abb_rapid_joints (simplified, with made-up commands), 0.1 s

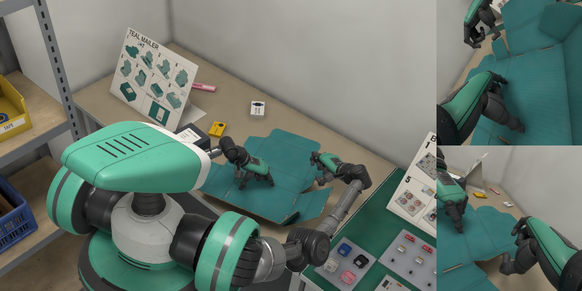R joints 54 25 -11 46 82 -70 -57, 657 -249 67, 8 43 -90, 71 61 36, 27, tips 16 18 106, 16 76 108, 6 43 74, -10 40 66, -21 39 60. L joints 52 7 -51 72 46 -62 -13, 556 -79 13, 2 0 -100, -55 83 -1, 70, tips 15 12 123, 15 -103 125, 6 -43 75, -10 -40 67, -22 -39 59. Torso joints 252. Base. Camera -482 -426 1269, 64 31 -70, 44 -90 0
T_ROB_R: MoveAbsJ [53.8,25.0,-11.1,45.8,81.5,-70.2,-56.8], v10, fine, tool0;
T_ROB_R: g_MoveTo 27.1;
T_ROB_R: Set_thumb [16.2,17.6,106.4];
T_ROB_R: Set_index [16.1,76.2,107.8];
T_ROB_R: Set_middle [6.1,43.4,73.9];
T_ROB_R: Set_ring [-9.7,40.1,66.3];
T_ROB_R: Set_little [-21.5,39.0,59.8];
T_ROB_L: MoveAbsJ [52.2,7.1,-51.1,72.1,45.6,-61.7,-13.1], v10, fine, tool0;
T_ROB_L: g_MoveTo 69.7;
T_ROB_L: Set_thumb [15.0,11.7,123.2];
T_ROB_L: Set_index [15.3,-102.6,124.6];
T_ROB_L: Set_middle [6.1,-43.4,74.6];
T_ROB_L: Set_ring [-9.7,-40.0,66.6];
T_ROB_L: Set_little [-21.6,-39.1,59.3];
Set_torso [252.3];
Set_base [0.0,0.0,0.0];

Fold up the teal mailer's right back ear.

T_ROB_R: MoveAbsJ [55.0,23.5,-11.5,43.3,81.9,-70.7,-59.4], v100, fine, tool0;
T_ROB_R: g_MoveTo 29.6;
T_ROB_R: Set_thumb [18.4,14.6,107.0];
T_ROB_R: Set_index [15.8,75.9,106.9];
T_ROB_R: Set_middle [6.1,43.2,74.3];
T_ROB_R: Set_ring [-9.7,40.9,66.3];
T_ROB_R: Set_little [-20.5,39.0,59.9];
T_ROB_L: MoveAbsJ [51.5,6.9,-51.3,70.4,45.9,-60.3,-14.3], v100, fine, tool0;
T_ROB_L: g_MoveTo 54.5;
T_ROB_L: Set_thumb [17.0,-8.4,127.1];
T_ROB_L: Set_index [16.9,-89.5,127.5];
T_ROB_L: Set_middle [6.2,-43.5,73.9];
T_ROB_L: Set_ring [-9.8,-39.9,65.9];
T_ROB_L: Set_little [-21.3,-39.1,59.8];
Set_torso [251.3];
Set_base [-0.1,0.0,0.0];
